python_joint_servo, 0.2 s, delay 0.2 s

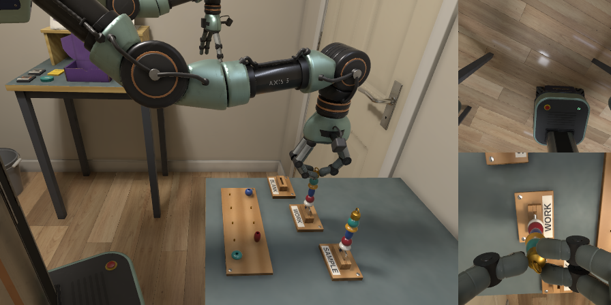R joints 38 26 57 20 -97 -169, 580 -462 128, 0 0 -100, -91 41 0, 7, tips 0 -14 130, 12 9 131, -12 12 131. L joints 52 0 53 0 -105 90, 657 237 208, 0 0 -100, 0 -100 0, 126, tips 0 75 145, 12 -74 147, -12 -74 147. Torso joints 864. Base. Camera 154 -836 502, 42 74 -52, 88 -46 4
right.servo_j([0.658, 0.447, 0.995, 0.349, -1.692, -2.954])
right.gripper.move(0.007)
right.move_thumb(0.000, -0.014, 0.130)
right.move_index(0.012, 0.009, 0.131)
right.move_middle(-0.012, 0.012, 0.131)
left.servo_j([0.907, 0.000, 0.932, -0.002, -1.838, 1.570])
left.gripper.move(0.126)
left.move_thumb(0.000, 0.075, 0.145)
left.move_index(0.012, -0.074, 0.147)
left.move_middle(-0.012, -0.074, 0.147)
torso.move(0.864)
base.move(0.000, 0.000, 0.000)

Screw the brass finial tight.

right.servo_j([0.655, 0.447, 0.997, 0.351, -1.691, -2.950])
right.gripper.move(0.000)
right.move_thumb(0.000, -0.007, 0.126)
right.move_index(0.012, 0.006, 0.129)
right.move_middle(-0.012, 0.006, 0.127)
left.servo_j([0.908, -0.001, 0.931, -0.002, -1.837, 1.570])
